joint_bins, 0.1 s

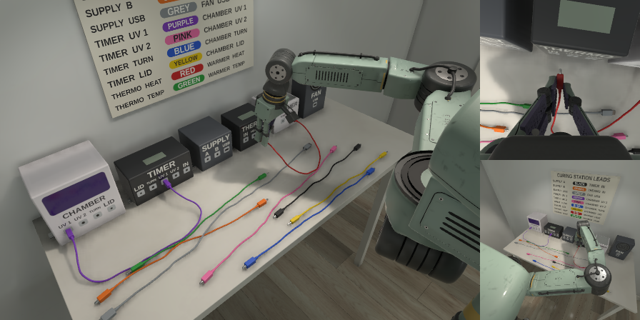R joints 72 101 -89 102 96 -78 24, 749 -163 74, 20 3 -98, 13 -99 0, 11. Torso joints 592. Base. Camera 156 394 647, 61 -48 -63, -63 -77 -3

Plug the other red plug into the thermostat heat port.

127 128 126 127 125 129 134 0 128 128 128 128
